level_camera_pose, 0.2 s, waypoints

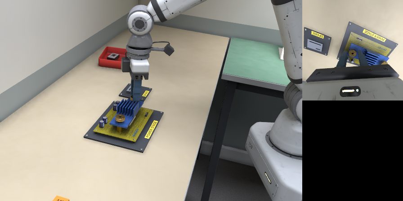R -3 466 888, 1 100 0, 19 0 -98, 33. Base. Camera 540, 5 48 88, 100 -9 0
R499617472501600500519500402033 B500500500

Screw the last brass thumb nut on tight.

R501608470498600500525500403033
